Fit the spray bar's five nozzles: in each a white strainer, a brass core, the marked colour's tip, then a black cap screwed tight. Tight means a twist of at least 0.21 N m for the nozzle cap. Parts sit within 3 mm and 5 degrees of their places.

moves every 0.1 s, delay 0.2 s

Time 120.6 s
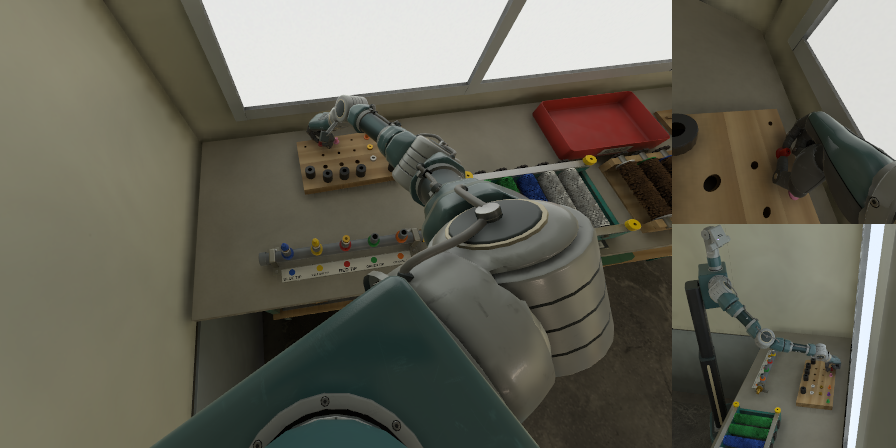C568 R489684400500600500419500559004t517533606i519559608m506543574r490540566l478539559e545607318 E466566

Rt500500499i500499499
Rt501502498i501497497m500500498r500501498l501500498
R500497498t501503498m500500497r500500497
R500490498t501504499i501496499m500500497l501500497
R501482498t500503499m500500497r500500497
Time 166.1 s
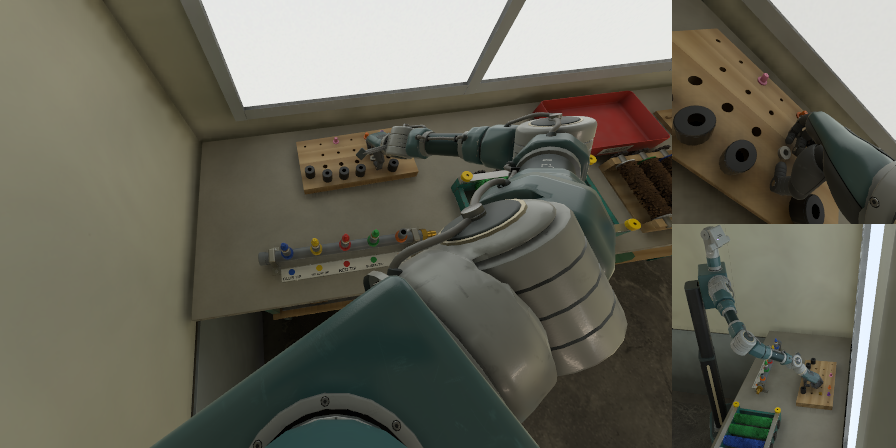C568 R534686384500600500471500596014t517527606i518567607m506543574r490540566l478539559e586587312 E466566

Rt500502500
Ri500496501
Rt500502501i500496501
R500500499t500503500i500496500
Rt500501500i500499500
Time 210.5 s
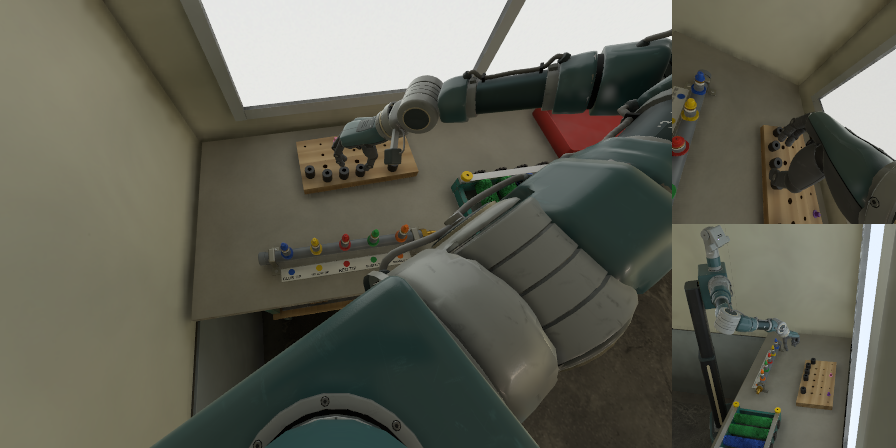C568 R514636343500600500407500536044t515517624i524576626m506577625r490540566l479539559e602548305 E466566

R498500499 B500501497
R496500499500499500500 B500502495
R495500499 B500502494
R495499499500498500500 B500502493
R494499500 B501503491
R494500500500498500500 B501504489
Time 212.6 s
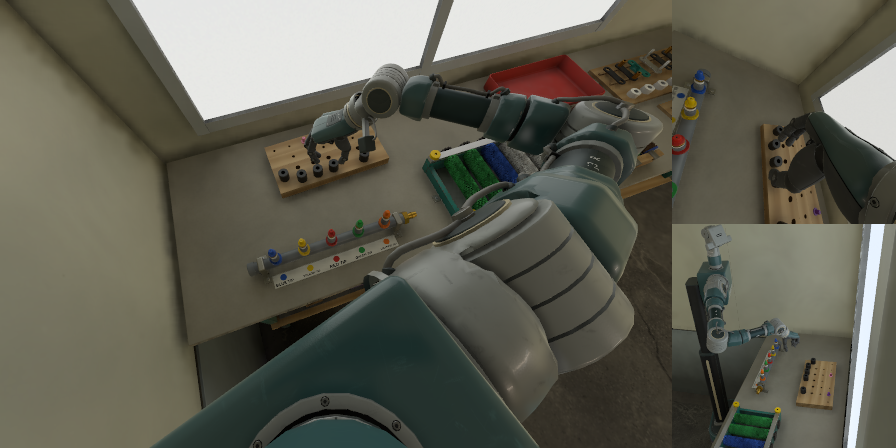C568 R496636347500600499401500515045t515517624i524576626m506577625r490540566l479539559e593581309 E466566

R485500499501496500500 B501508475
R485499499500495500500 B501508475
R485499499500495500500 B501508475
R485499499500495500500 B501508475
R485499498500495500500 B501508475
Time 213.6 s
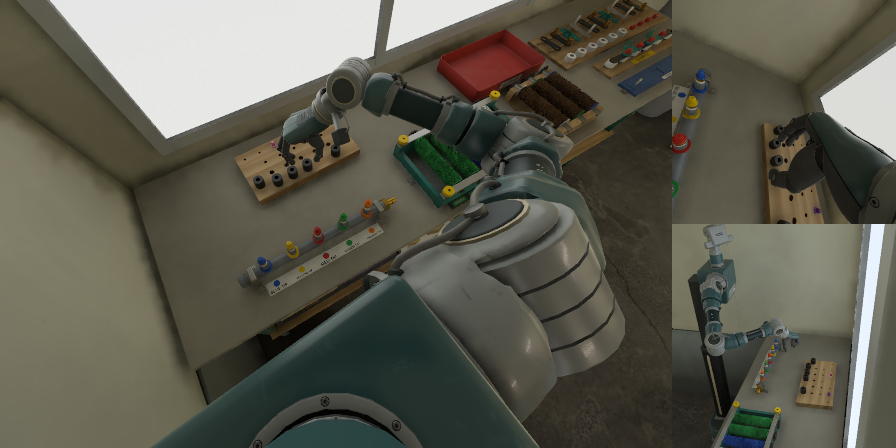C568 R480636348500600500400500497045t515517624i524576626m506577625r490540566l479539559e578593315 E466566

R487500497501496500500 B501507478
R487499497501496500500 B501507478
R487499496500496500500 B501507479
R488499497500496500500 B501506481
R489500497500496500500 B500506482
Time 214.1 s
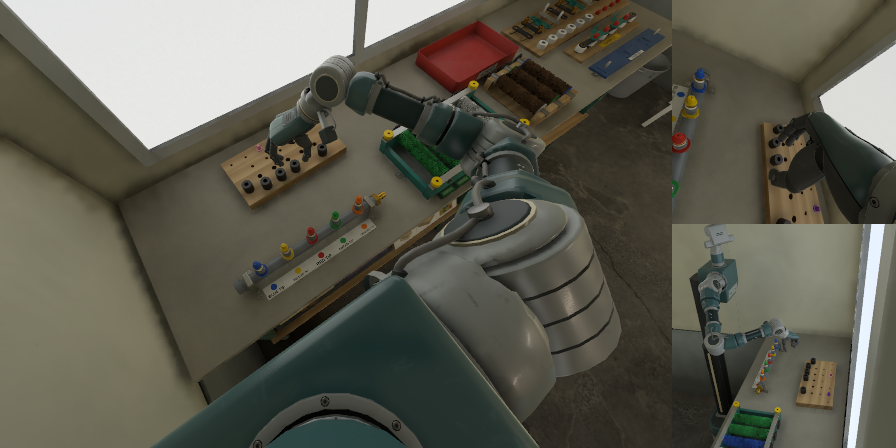C568 R473636347500600500401500489045t515517624i524576626m506577625r490540566l479539559e571596318 E466566

R490500497500497500500 B500505483
R491499497500497500500 B501505484
R491499496500497500500 B501505485
R492500497500497500500 B501505486
R492499497 B500504487
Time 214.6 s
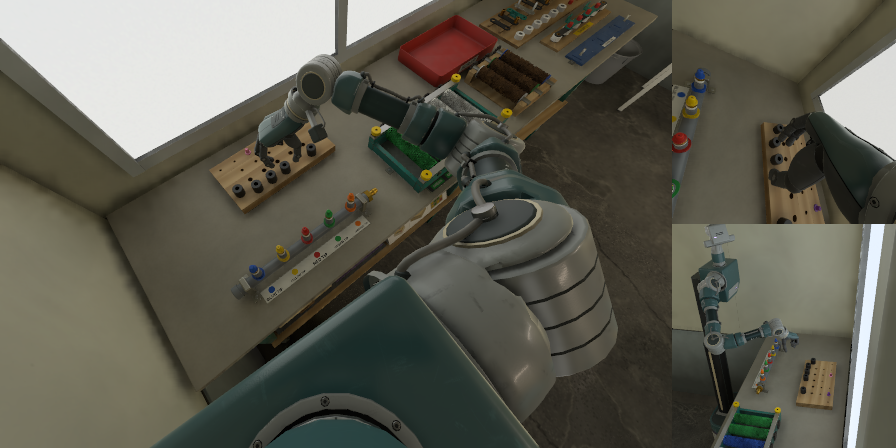C568 R468636346500600500401500483045t515517624i524576626m506577625r490540566l479539559e565598319 E466566

R493499496501498500500 B500503489
R495500497500498500500 B500503491
R496500497500498500500 B500503492
R496499498 B500502493
R497499497 B500502495
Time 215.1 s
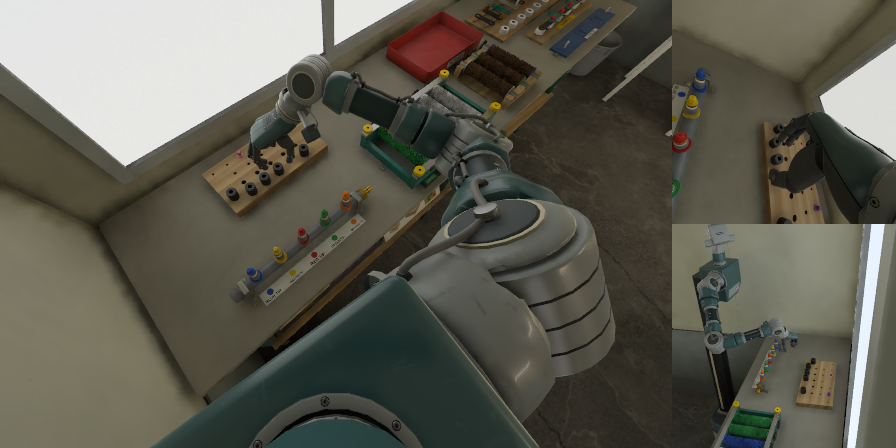C568 R465637345500600500402500480045t515517624i524576626m506577625r490540566l479539559e562598320 E466566

R498499498500499500500 B501501497
hold
hold
hold
hold
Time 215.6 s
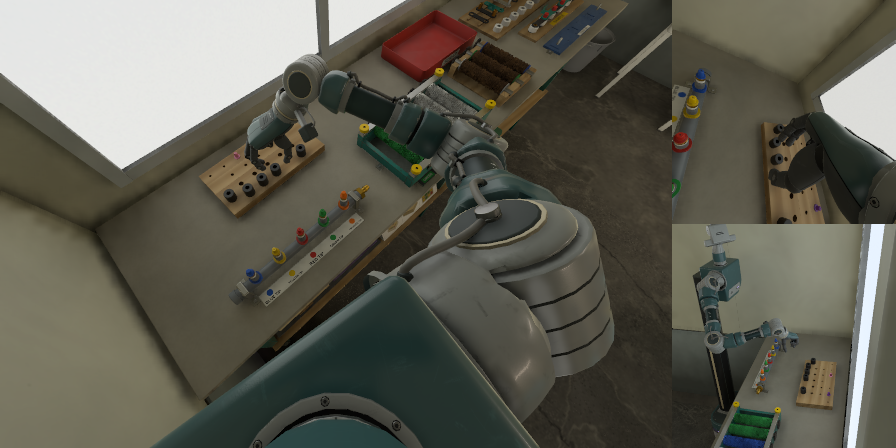C568 R464636345500600500402500478045t515517624i524576626m506577625r490540566l479539559e561599320 E466566

hold
R499499498e503490505
Re506481510
Re507477511
Re505477511
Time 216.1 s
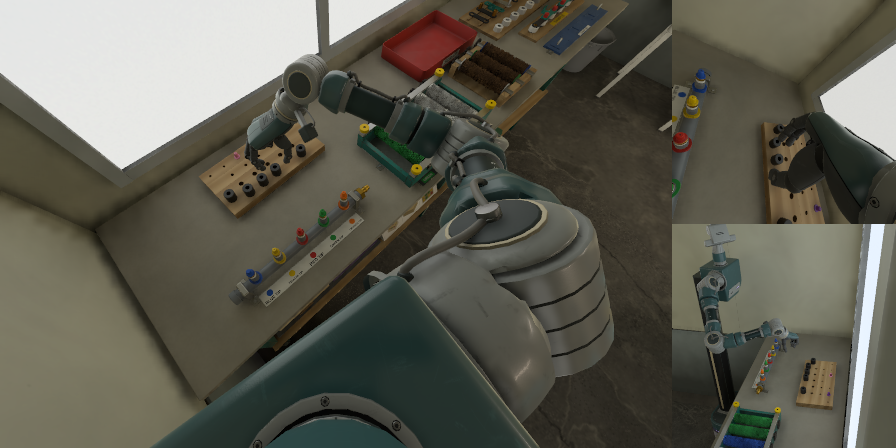C568 R464636345500600500402500478045t515517624i524576626m506577625r490540566l479539559e562595323 E466566

Re505477510
Re504479509
Re504481507
hold
hold
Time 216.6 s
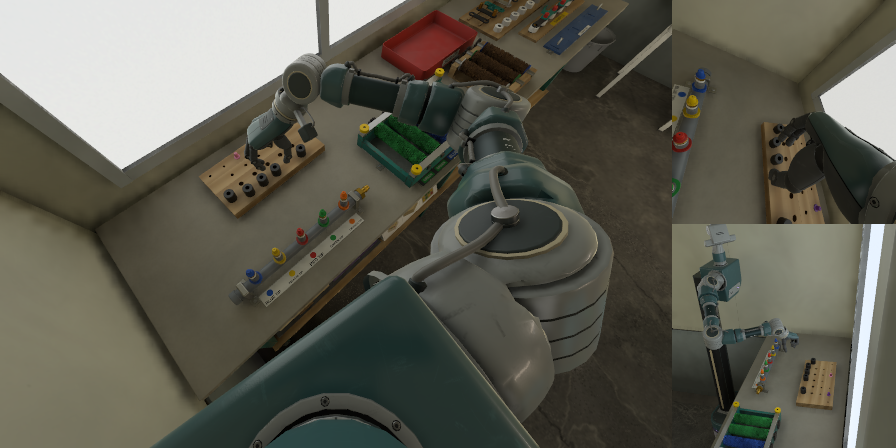C568 R464636345500600500402500478045t515517624i524576626m506577625r490540566l479539559e565583327 E466566

hold
R494494498500502500500
R487489498500504500500
R474490499500508500500
R461496499500513500500e472503508
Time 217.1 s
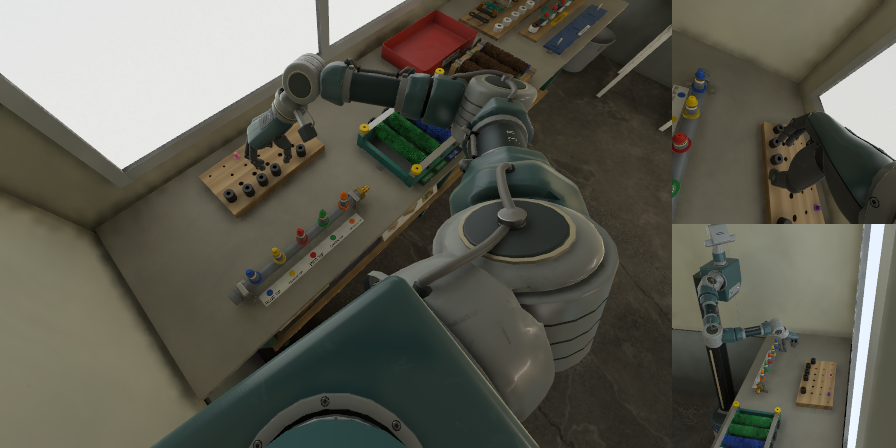C568 R463635345500600500402500480045t515517624i524576626m506577625r490540566l479539559e563582328 E466566

R452500499500517501500
R448504499500518501500
R448508499501518500500
R450513499501518500500
R459526499501515501500
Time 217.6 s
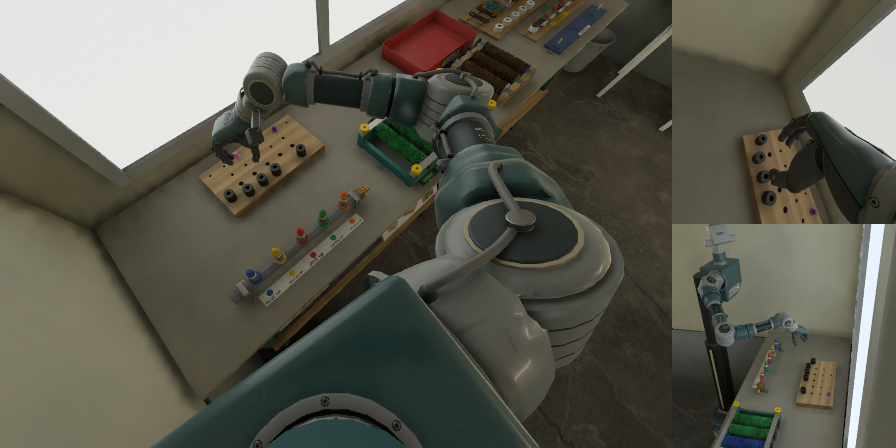C568 R438635346500600499400500510045t515517624i524576626m506577625r490540566l479539559e543586332 E466566

R471541499501511501500
R483551499500507500500
R490554499500504500500
R495552498501502500500e487518487
R498545498501501500500
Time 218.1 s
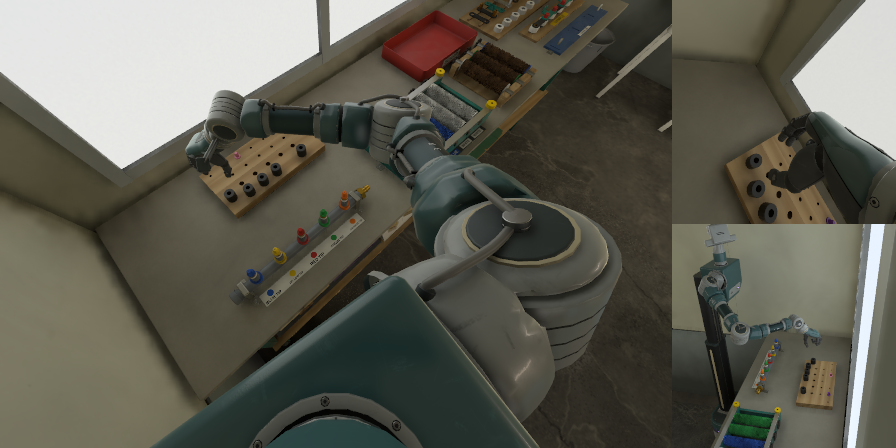C568 R423656346500600499404500528045t515517624i524576626m506577625r490540566l479539559e528597326 E466566

R499532499
R500522498
R501510499
hold
R500499499
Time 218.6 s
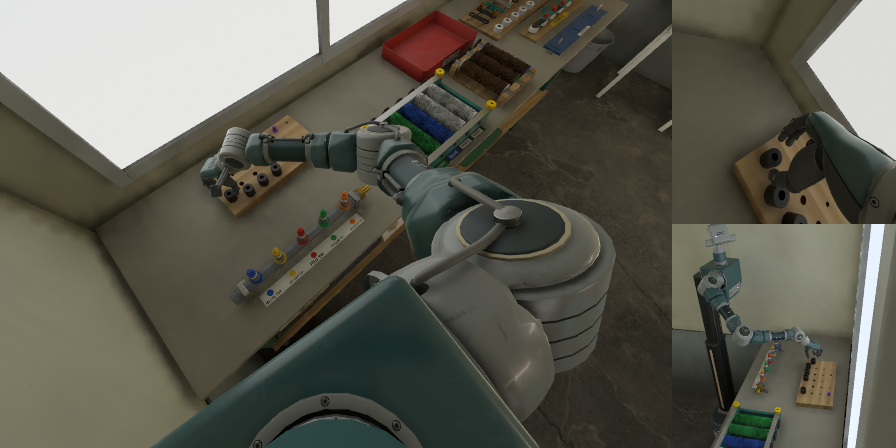C568 R422672346500600500404500529045t515517624i524576626m506577625r490540566l479539559e525602322 E466566

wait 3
R500499498
hold
hold
R500506498
R499512499
R499515499
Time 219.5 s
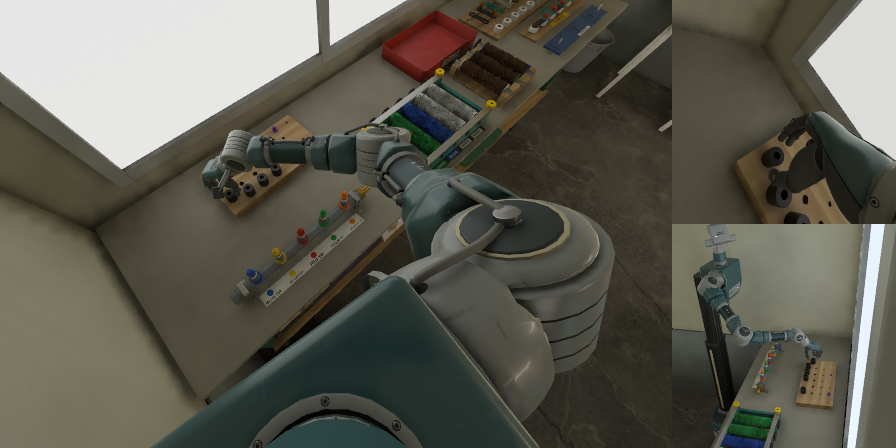C568 R423672346500600500404500529045t515517624i524576626m506577625r490540566l479539559e524603322 E466566

R500512499
R500507498
R500502498
hold
hold
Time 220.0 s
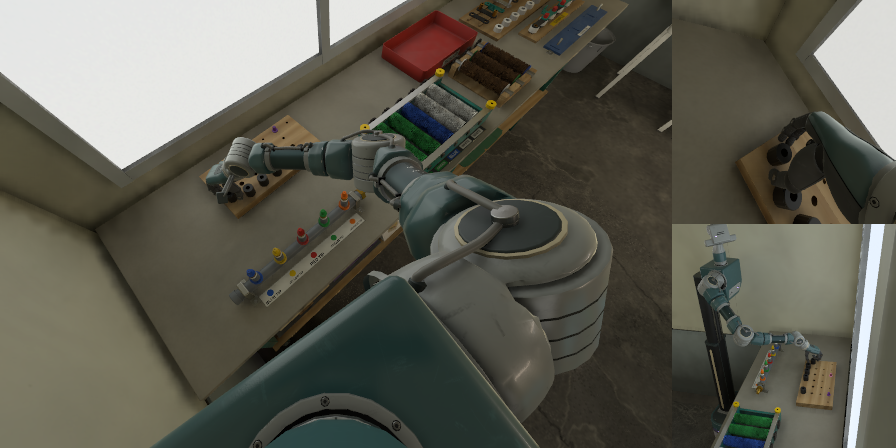C568 R422678346500600500404500529045t515517624i524576626m506577625r490540566l479539559e523604320 E466566

Rt500505500i500495500m500495500
R500500499
Rt500505500i500495500m500495500
R499499499t500504500i500495500m500495500
Rt500504500i500495500m500495500
Rt500504500i500494500m500495500
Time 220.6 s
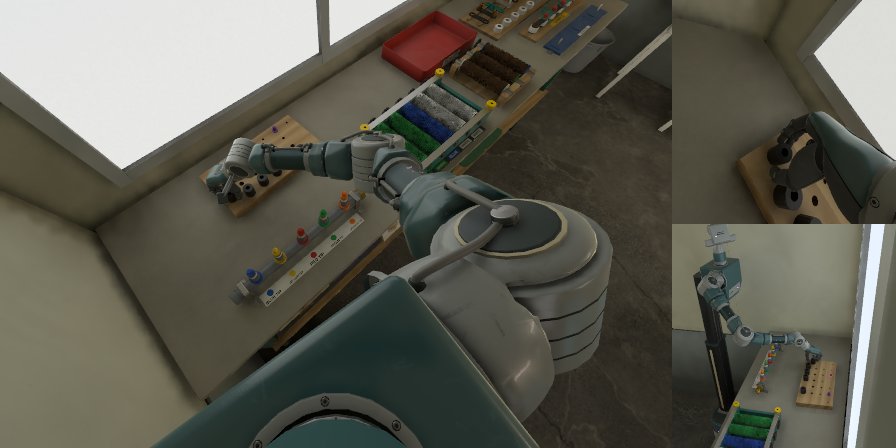C568 R422678346500600500404500529035t515522624i524571626m506572625r490540566l479539559e522604320 E466566

Rt500504500i500494500m500495500
Rt499500500i500499500m500495500
Rt500502500i500498500m500499500
Rt500508498i499496499m500499499r500500499
Rt501514497i499493498m500497498r500500497l500500497
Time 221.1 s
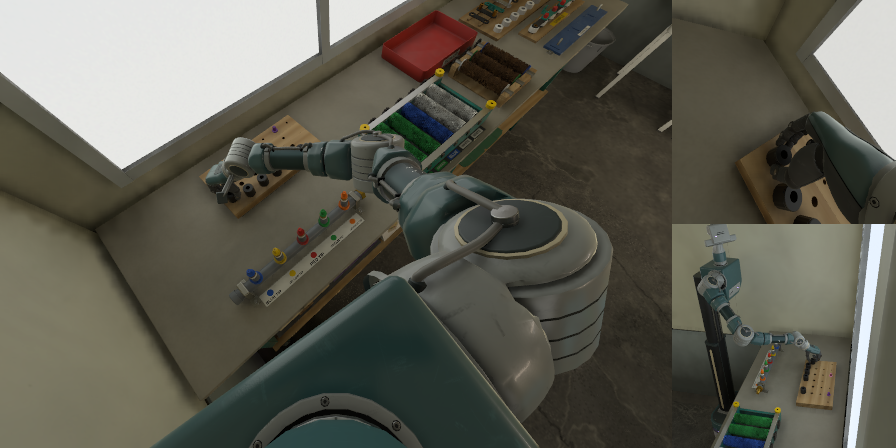C568 R422678346500600500404500529028t515523625i524566626m506565626r490540566l479539559e522604320 E466566

Rt501512497i499494498
R500495498t501512497i499493498m500495498r500500497
R500487498r500500497l501501498
R500476498m500494498r500500497l501501498
R501466497t501512497r500500497l501501498
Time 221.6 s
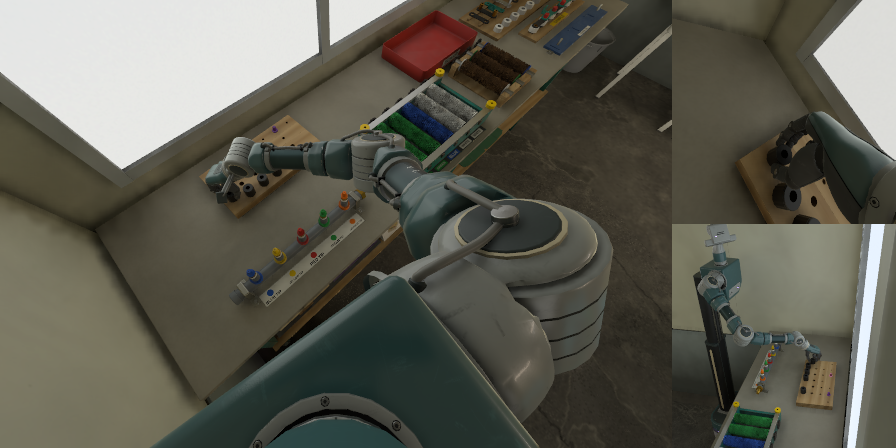C568 R422676346500600500404500529025t515526624i524566626m506566625r490540563l479540556e523604321 E466566

R503458492500498500500i499492498r500500497l500500498
R506454484500494500500t501513497l500500498e516482514
R511460473500489500500t501514497r500501497l500500498
R516473463500485500500t502515497i499491498m500493498l500501498
R519485455500482500500t502515496
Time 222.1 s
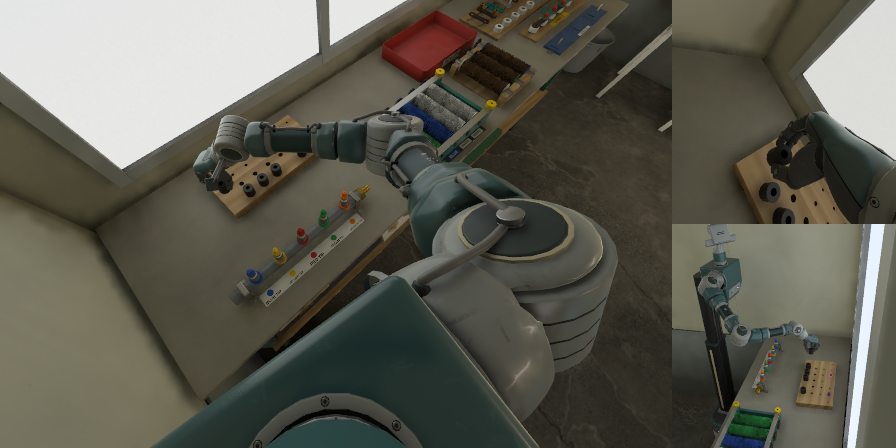C568 R426654338499600500402499518025t515526624i524565626m506566625r490540558l479541552e531597327 E466566

R520492453500481499500r500501499
R520495453500481499500
R520496453499481500500
R520496452499481500500r499501499e514495502
R520495452500481499500
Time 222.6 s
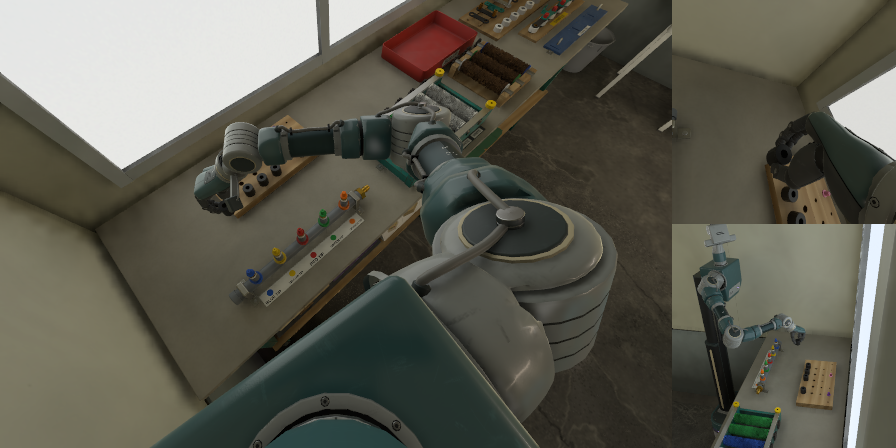C568 R436650317499600500401499487024t516526624i524565626m506565625r490541557l478541551e542595327 E466566

R520495453500481499500
R520495453499481500500
R519497455499482500500
R518500458500483499500
R514505467500487499500
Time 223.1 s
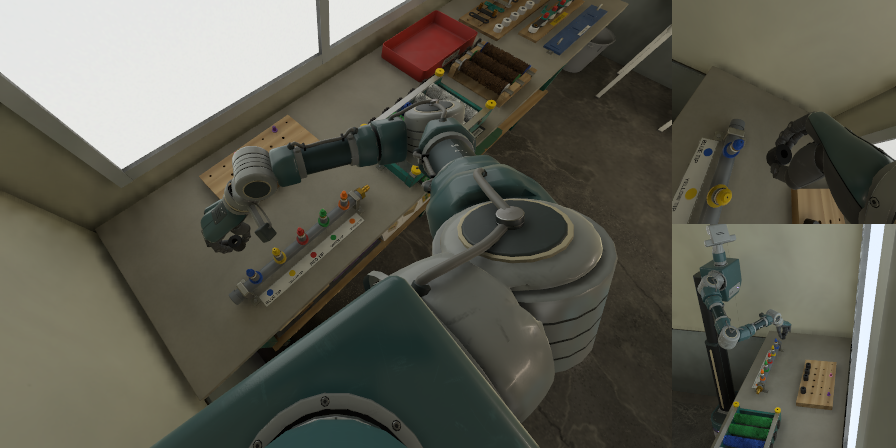C568 R447648290499600500413499451024t516526624i524565626m506565625r490542556l478542551e546594328 E466566

R508509479500492500500
R504509489500496500500
R501505495
hold
hold
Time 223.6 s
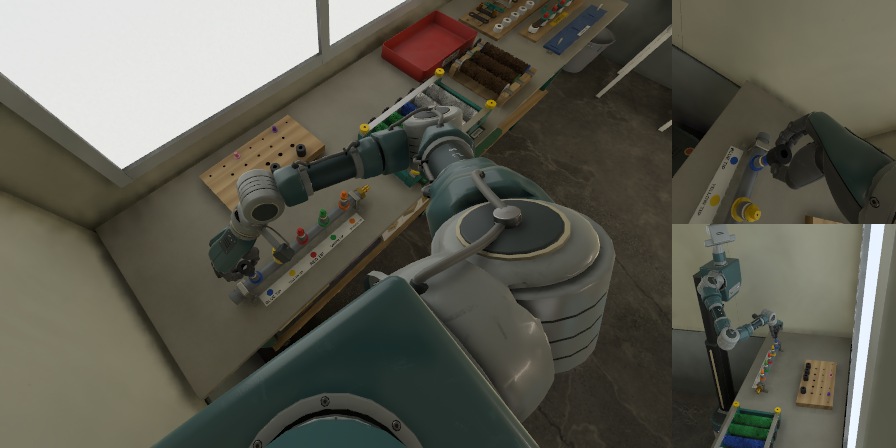C568 R451651283500600500419500442024t516526624i524565626m506565625r490542556l478542551e546596327 E466566

hold
R498506500498500500500
R496513500497500500500
R497514499
R499512499
R500511499
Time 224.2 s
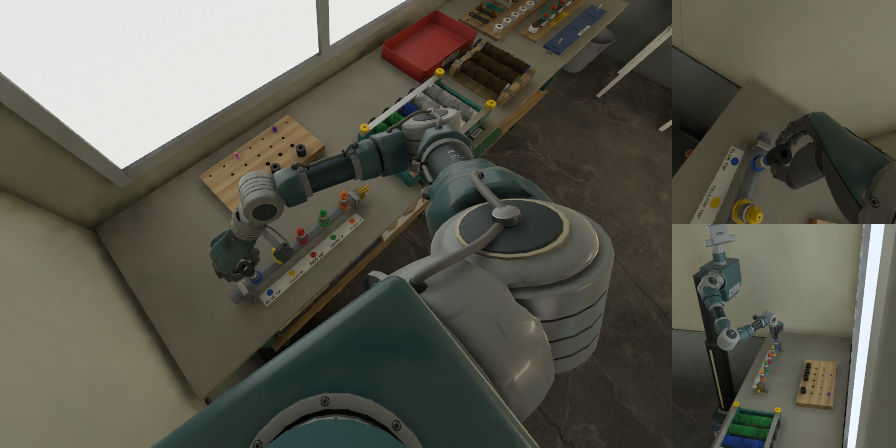C568 R450655283500600497419498442024t516526624i524565626m506565625r490542556l478542551e545598326 E466566

R500511499
R500510498
R500510499
R499509499
R499507498
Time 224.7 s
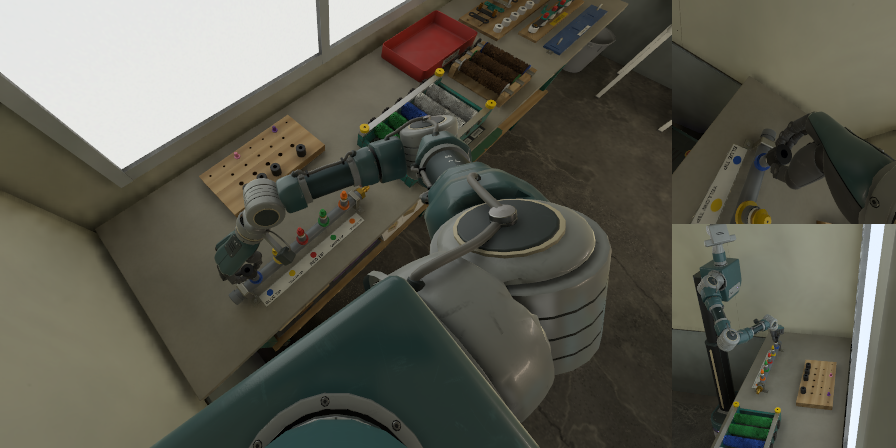C568 R450661283500600497418498442024t516526624i524565626m506565625r490542556l478542551e546600324 E466566

R500505498501500500500
R500504498
R500502498502500500500
R500500499502502500500
R500501499502512500500
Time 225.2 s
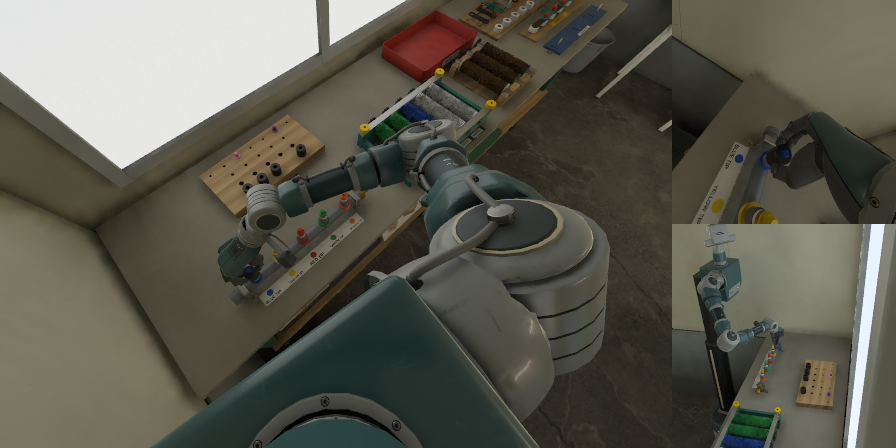C568 R450663283500600498418498442024t516526624i524565626m506565625r490542556l478542551e545601324 E466566

R501501499501524500500
R501501499500532500500
R501501499500536500500
R501501499500539500500
R501501499501542500500
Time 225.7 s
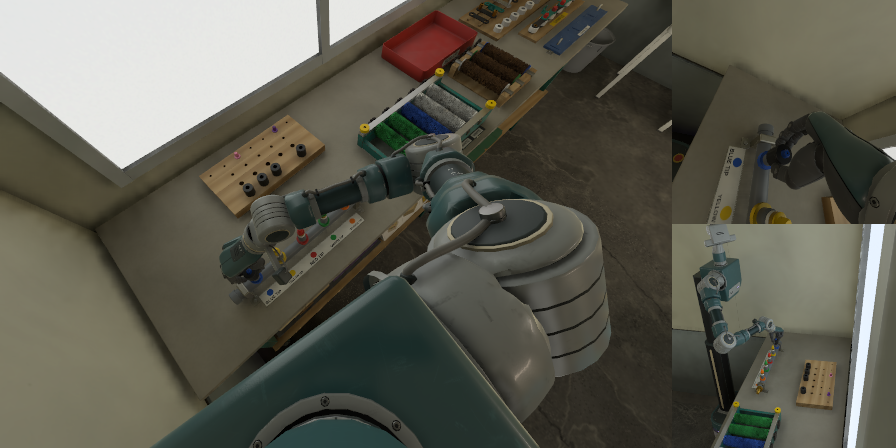C568 R450663283499600499402499481024t515526624i525565626m507566625r490542556l478542551e552609316 E466566

R501501499501547499500e499535457
R501501500500550499500
R501501500500552500500
R501501499501551500500e475531447
R501501499501545499500
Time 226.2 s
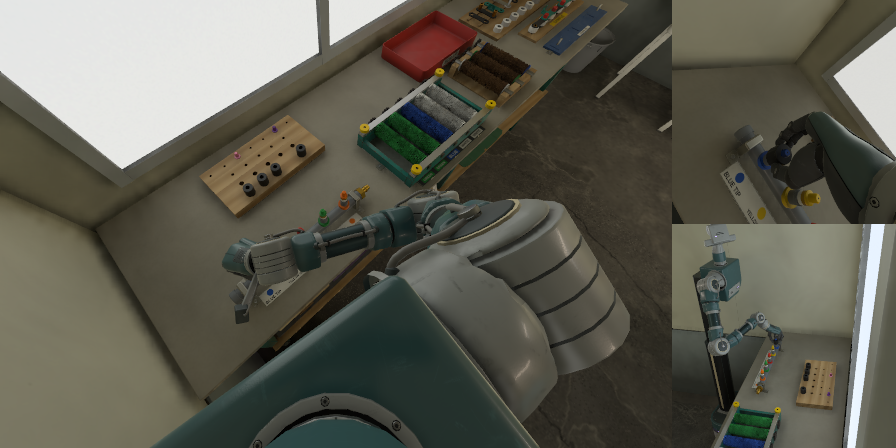C568 R449663283499600499421500561024t516526624i525565626m507565625r490542556l478542551e549628292 E466566

R501501499501535499500
R501501499501520499500
hold
hold
Rt501511498i498492498m500495498r500501500
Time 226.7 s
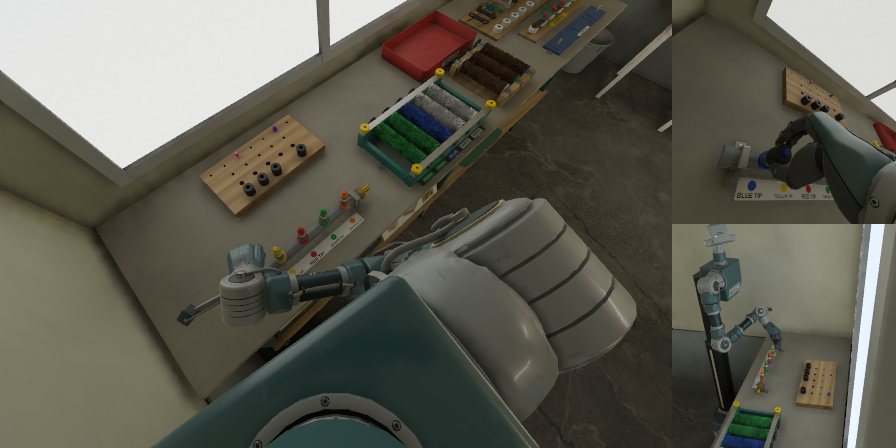C568 R450663284499600501462499593024t516526624i525565626m507565625r490542556l478542551e540635277 E466566

R501501499500498500500t500504499i499497499m500498499
Rt499500500i500501500m500501500r500499500
Rt500499500m500502500r500499500
Rt499498500i500502500m500502500
R500501499500496499500t500498500i500502500m500503500
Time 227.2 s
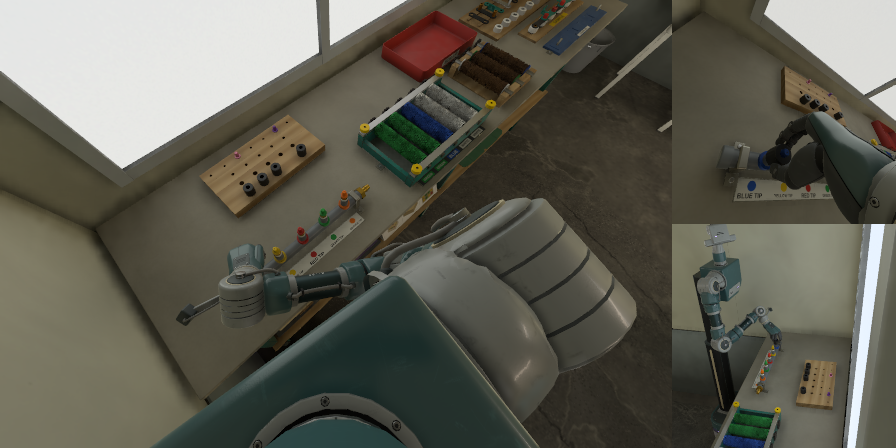C568 R450663284499600501461499592027t517525624i525567626m507566625r490542556l478542551e540635277 E466566

R500500499500484499500t499495500i500507500m500506500r500500501l500499501e511493518
R499499499500470500500t499492500i499511499m500509500r500499502l500499504
R499499499500458500500t499495500i499508499r500499506l500499503
R499499498499450500500i499503499r500499505l501499506e526471553
R499499499499447500500l501499504
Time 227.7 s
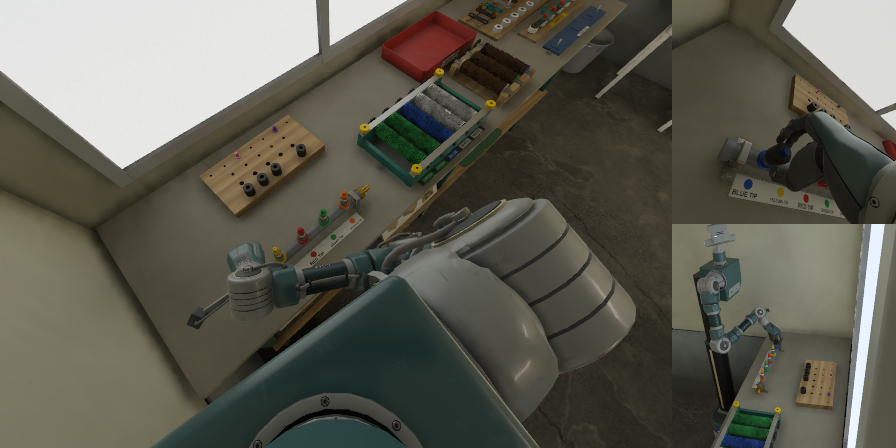C568 R450664284500600501435500576042t516518624i524576626m507574625r490541558l478540553e547630288 E466566

R499499499499447500500i500499500r500500502l501499504
R498499498499447501500r500500502l500500502
R498498498499448501500r500500502
R499498499499450501500r500500502l500500501
R499498499499452500500r500500502
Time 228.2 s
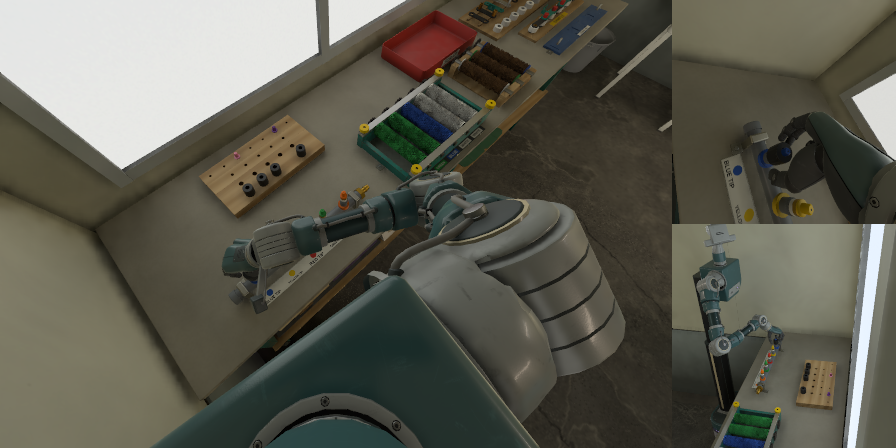C568 R450664283500600501402500482045t515517624i524577625m507577625r490540564l478539559e551610315 E466566

R498498499499454500500
R498498498499454500500
R499499498499452500500
R499499497500449500500
R498499497500447500500
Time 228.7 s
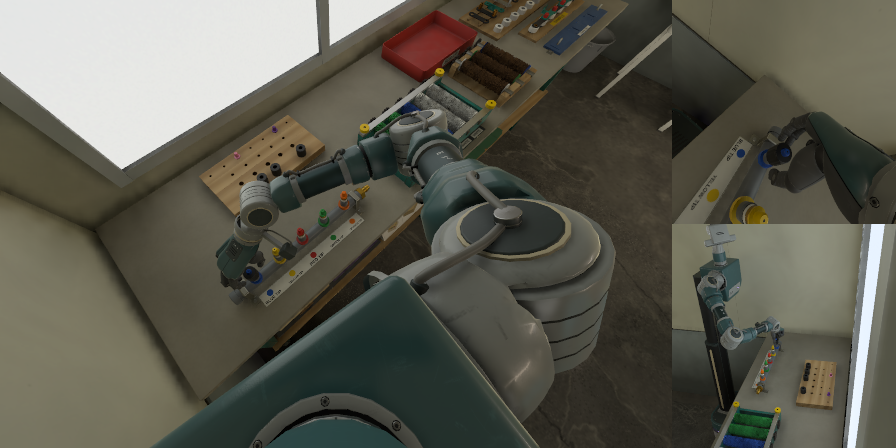C568 R450664283500600500450500413044t515517624i524577625m507577625r490540566l478539560e535596327 E466566

R498499497499446500500
R499500497499447499500
R500500497500447499500
R500499498501447500500e451490488
R499499498501447500500
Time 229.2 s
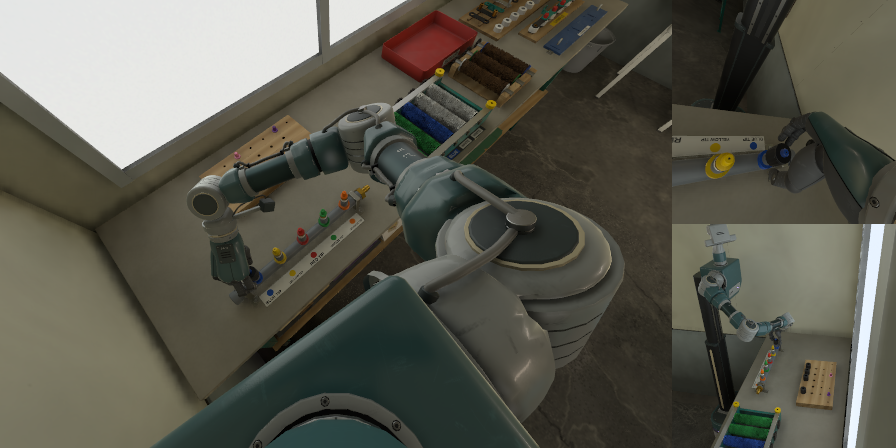C568 R450664283500600499534499406044t515517624i524577625m507577625r490540566l478539560e511594324 E466566

R499500498501447500500
R500500498501447500500e463487486
R500500498501447500500
R500499498501448500500
R500499498501454499500
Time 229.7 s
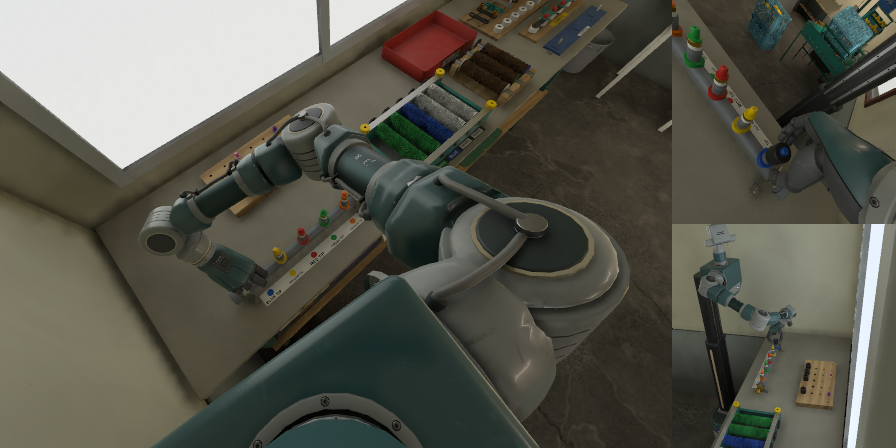C568 R450664283500600499597500476044t515517624i524577625m507577625r490540566l478539560e491587318 E466566

R500499499501463499500
R500500499500477500500
hold
hold
Rt500501500i500499500m500499500
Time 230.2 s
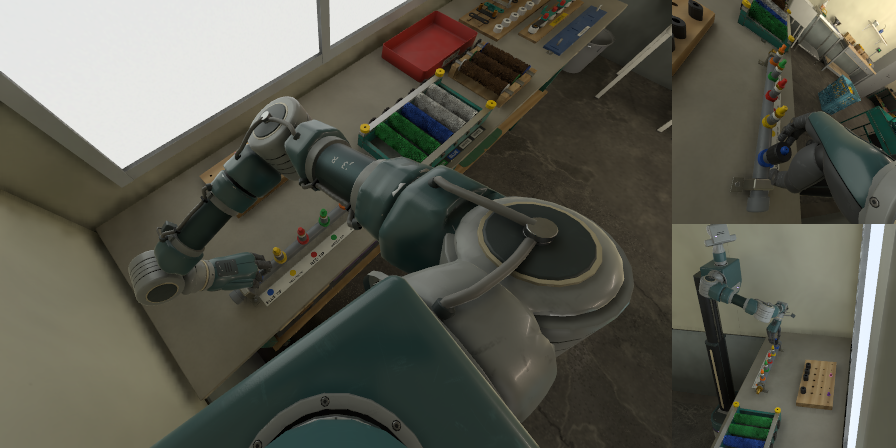C568 R450663283500600500592500540044t515517624i524577625m507577625r490540566l478539560e485584316 E466566

Rt500505500i500495500m500495500
hold
R500499499t500505500i500496500m500495500
Rt500504500i500496500m500495500
Rt500504500i500496500m500495500
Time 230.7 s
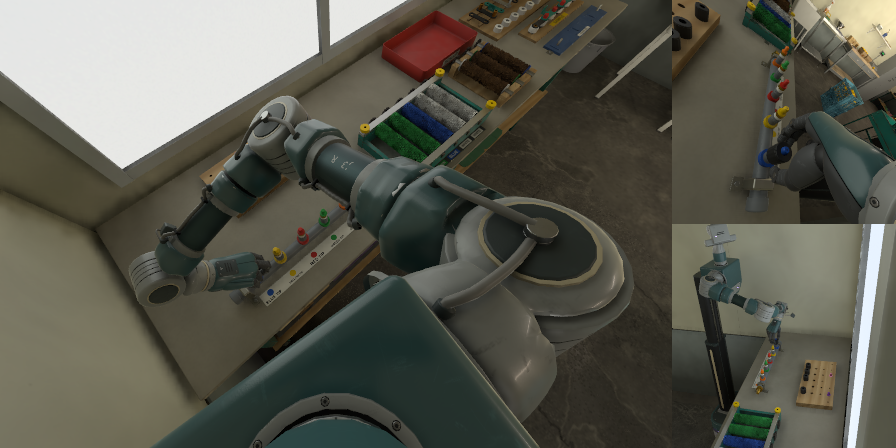C568 R450663283500600500592500540035t515522624i524572625m507572625r490540566l478539560e485584316 E466566

R500500499t500504500i500495500m500495500
Rt500504500i500501500m499500500
Rt500505500
Rt500502500
Rt500504499i499496500m500495499r500500499
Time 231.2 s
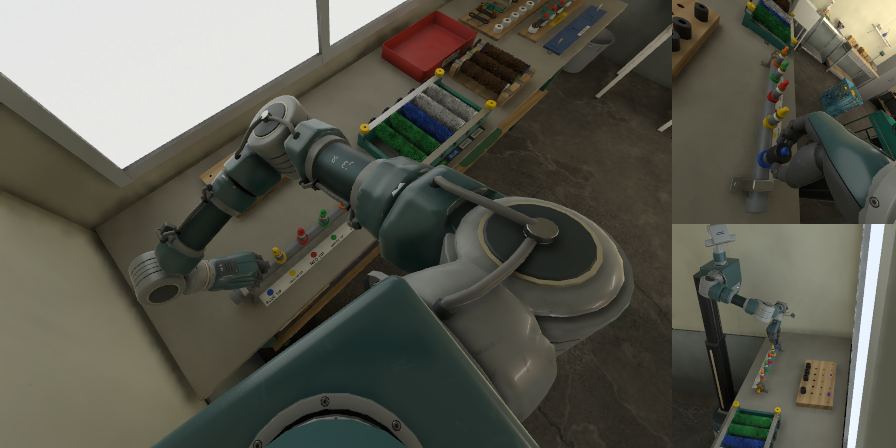C568 R450663283500600500592500539028t515527625i524571625m506569626r490540566l478539560e485583316 E466566

Rt500508498i499492499m500492498r500500497l501500497
hold
R500500499500511500500t500508498r500500497
R500500498500526500500t501509498r500500497l501500497
R500500499500540500500
R500500499500550500500t501509497r500500497
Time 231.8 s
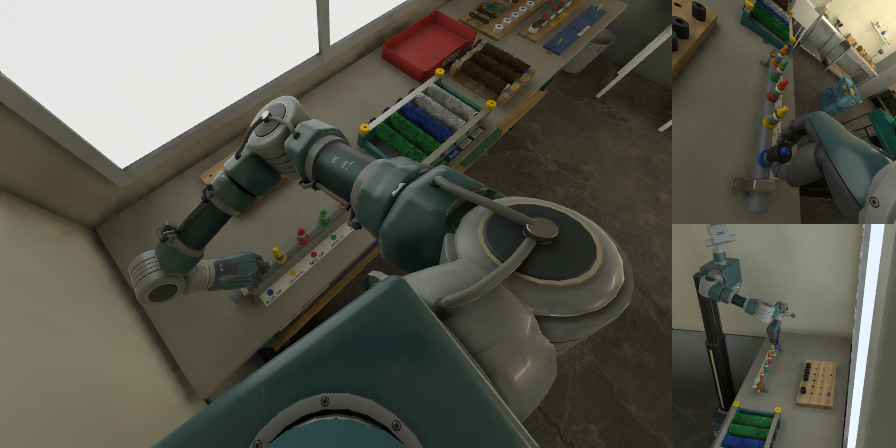C568 R450663283500600500597500523025t515528624i524569626m506567625r490540562l479539556e487585316 E466566

R500500498500554500500r500500497l500500498
R500500498500555500500l500500498
R500499498500555500500t500510497r500501498l500500498
R500499498500555500500r500501498l500501498e541510514
R500499498500555500500t500512497
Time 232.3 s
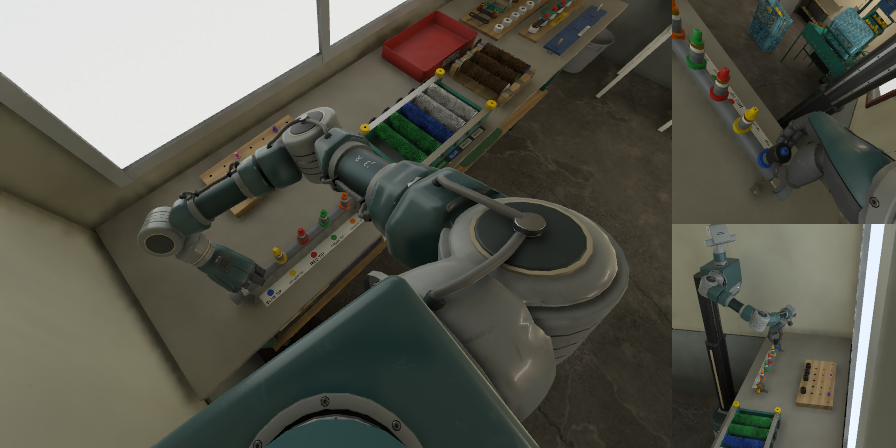C568 R450663283501600500580500440025t515527624i524569625m506566625r490540559l479539553e502594321 E466566

R500499498500555501500t501514497i499495499m500495498r499501499
R500499498500554501500i499494498l500501499e551507508
R500499498500552501500r500502499
R499499498500548500500t502515496l500501499
R499499498500544500500i499495499
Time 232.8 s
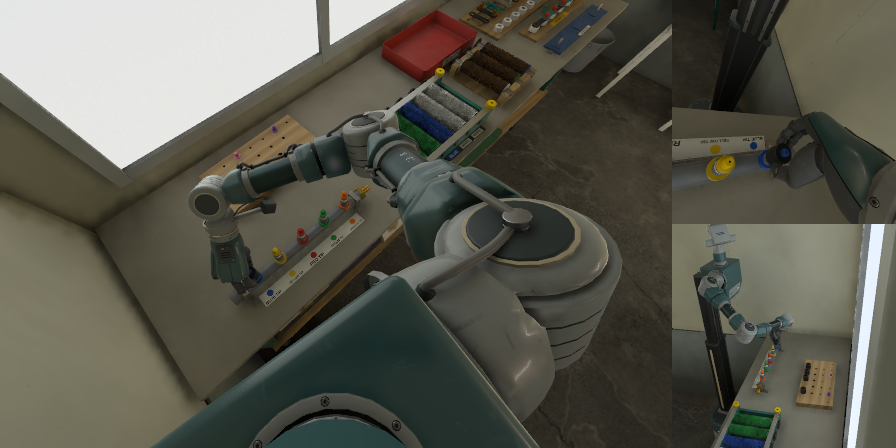C568 R450664283500600500492500400025t515527624i524568625m506566625r490541557l478541551e527598325 E466566

R499499498500541501500
R499498497500538501500
R499499497500536501500
R499499497500536501500
R499499497501536500500
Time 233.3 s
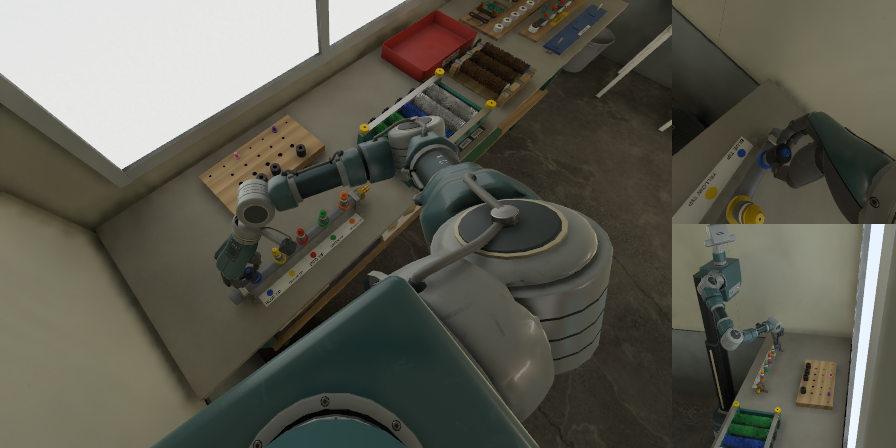C568 R450664283500600499425500434025t514527624i524568625m506566625r490543556l478542551e544601323 E466566

R499499497501536500500
R499499497501538500500
R499499497501540501500
R499499497502544500500
R498499497502548500500
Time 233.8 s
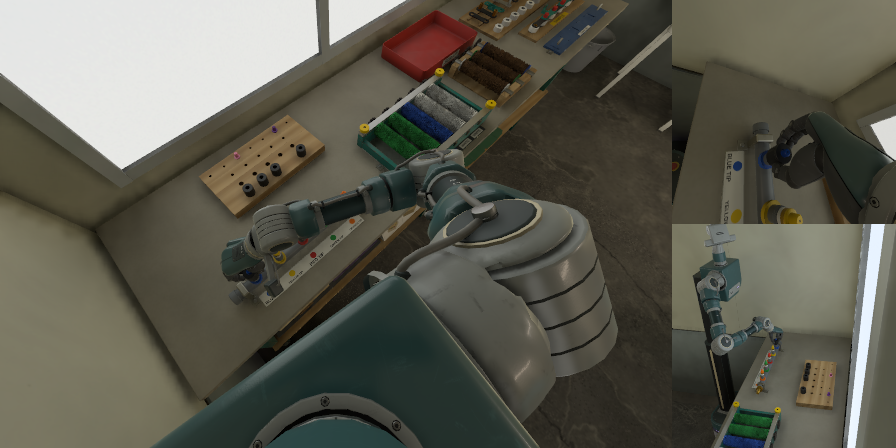C568 R450664283500600499400500504025t513527624i524568625m506566625r490543556l478542551e553615309 E466566

R498499497501552500500e484536447
R499499498501554500500t505514496m500494498r499501500
R499499498501549499500
R499499498501540499500e472518460
R499499498502525499500
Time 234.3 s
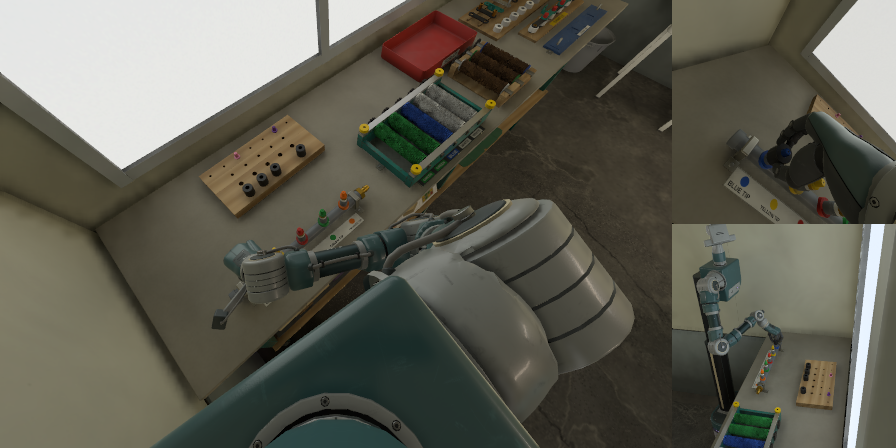C568 R449664283499600499436500576025t514528624i524568625m506567625r490543556l478542551e544632282 E466566

R499499498502511499500
hold
R499499498
Rt503512497
R499499498500499500500t501505499i500497499m500497499
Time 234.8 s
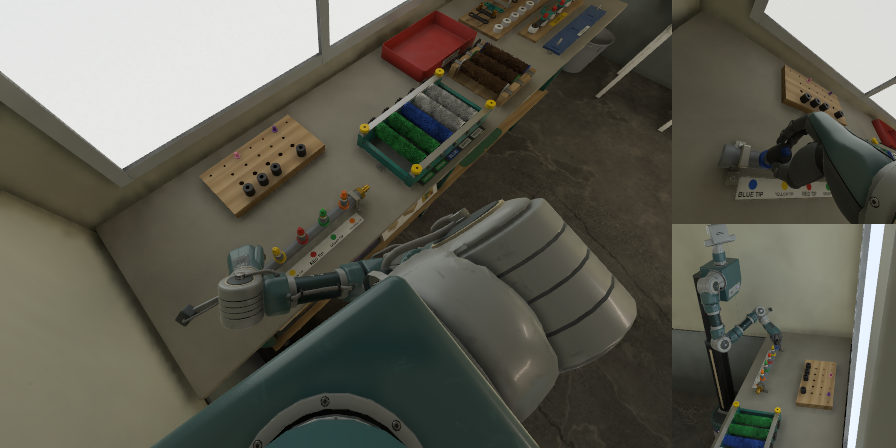C568 R449663283500600500462500592025t515528624i524568625m506567625r490543556l478542551e539635276 E466566

Rt500499500i500501500m500501500
R499499498500499500500t500499500
Rt500499500i500502500m500502500
Rt500498500i500502500m500502500
R500500499500498500500t500496500i500504500m500504500
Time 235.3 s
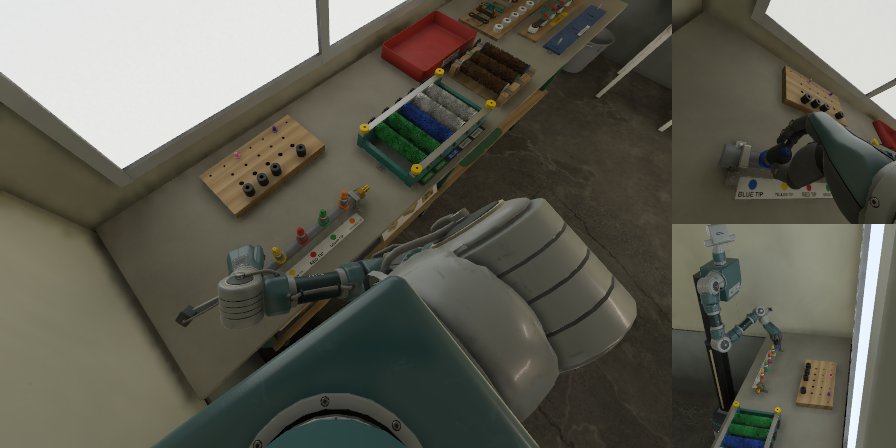C568 R449663283499600500461500592029t515526624i524571625m506569625r490543556l478542551e540635276 E466566

R500500499501488500500t500492500i500507500m500509500r500498503l500499504
R500500499501475500500i500505500m500507500r500499503l500499503
R500500500500462499500m500504500r500498506l501498506e524482541
R500499500500453499500r500499503l501499503
R500499500500449500500t500499500r500500502
R499499499499447500500r500500502l500500502e516462556
